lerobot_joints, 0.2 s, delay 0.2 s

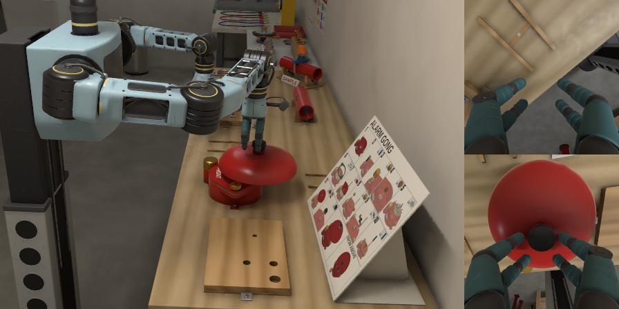R joints 83 0 -81 72 80 -96 167, 470 70 158, 0 0 -100, -11 -99 0, 48, tips 19 -32 131, 19 32 131, -19 25 130, -19 -24 130. L joints 113 107 -118 129 -99 90 -112, 315 414 120, 0 0 -100, -70 -71 0, 44, tips 18 30 131, 19 -30 131, -19 -29 131, -19 30 131. Torso joints 772. Base. Camera 415 -1280 733, 0 91 -41, 100 2 4
{"right_j1.pos": 82.7, "right_j2.pos": 0.2, "right_j3.pos": -80.7, "right_j4.pos": 72.2, "right_j5.pos": 80.1, "right_j6.pos": -96.3, "right_j7.pos": 167.1, "right_grip.pos": 43, "right_thumb_x.pos": 18.6, "right_thumb_y.pos": -32.4, "right_thumb_z.pos": 130.9, "right_index_x.pos": 18.6, "right_index_y.pos": 31.6, "right_index_z.pos": 130.8, "right_middle_x.pos": -18.6, "right_middle_y.pos": 24.6, "right_middle_z.pos": 129.8, "right_ring_x.pos": -18.6, "right_ring_y.pos": -24.4, "right_ring_z.pos": 129.6, "left_j1.pos": 113.4, "left_j2.pos": 107.4, "left_j3.pos": -117.7, "left_j4.pos": 128.8, "left_j5.pos": -98.6, "left_j6.pos": 90.3, "left_j7.pos": -111.5, "left_grip.pos": 40, "left_thumb_x.pos": 18.4, "left_thumb_y.pos": 30.2, "left_thumb_z.pos": 131.1, "left_index_x.pos": 18.6, "left_index_y.pos": -30.3, "left_index_z.pos": 131.2, "left_middle_x.pos": -18.6, "left_middle_y.pos": -29.4, "left_middle_z.pos": 130.7, "left_ring_x.pos": -18.6, "left_ring_y.pos": 29.8, "left_ring_z.pos": 130.8, "t1.pos": 772.4, "forward.pos": 0.0, "left.pos": 0.0, "turn_left.pos": 0.0}

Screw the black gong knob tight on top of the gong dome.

{"right_j1.pos": 83.0, "right_j2.pos": 2.3, "right_j3.pos": -81.3, "right_j4.pos": 73.6, "right_j5.pos": 81.0, "right_j6.pos": -96.0, "right_j7.pos": 129.0, "right_grip.pos": 40, "right_thumb_x.pos": 18.4, "right_thumb_y.pos": -30.8, "right_thumb_z.pos": 130.9, "right_index_x.pos": 18.6, "right_index_y.pos": 30.7, "right_index_z.pos": 130.5, "right_middle_x.pos": -18.6, "right_middle_y.pos": 30.0, "right_middle_z.pos": 130.7, "right_ring_x.pos": -18.6, "right_ring_y.pos": -30.3, "right_ring_z.pos": 131.1, "left_j1.pos": 113.4, "left_j2.pos": 107.4, "left_j3.pos": -117.7, "left_j4.pos": 128.8, "left_j5.pos": -98.6, "left_j6.pos": 90.3, "left_j7.pos": -111.5, "left_grip.pos": 39, "left_thumb_x.pos": 18.4, "left_thumb_y.pos": 30.9, "left_thumb_z.pos": 131.4, "left_index_x.pos": 18.6, "left_index_y.pos": -30.2, "left_index_z.pos": 131.2, "left_middle_x.pos": -18.6, "left_middle_y.pos": -29.7, "left_middle_z.pos": 130.8, "left_ring_x.pos": -18.6, "left_ring_y.pos": 29.6, "left_ring_z.pos": 130.9, "t1.pos": 772.6, "forward.pos": 0.0, "left.pos": 0.0, "turn_left.pos": 0.0}
